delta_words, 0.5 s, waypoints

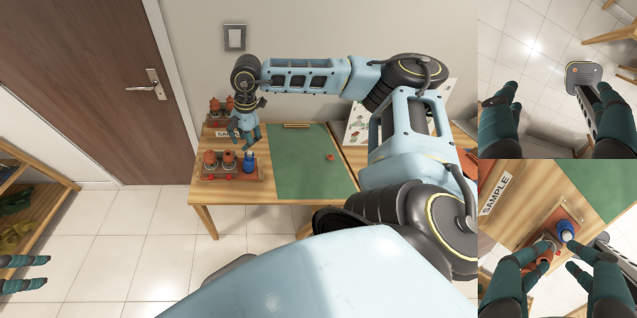R 16 393 375, -1 100 0, 71 1 -70, 26, tips 18 -21 131, 19 21 131, -19 20 131, -19 -21 131. L -404 335 -19, 0 100 0, 88 0 47, 112, tips 19 66 131, 19 -66 131, -19 -66 131, -19 66 131. Base. Head -28 53. Camera 593, 0 80 61, 100 0 0

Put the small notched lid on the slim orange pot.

R right 202 down 57 away 33 tipright 1 open 1t500499500i500501500m500500500r500500500 L right 0 tipaway 0 B500500500
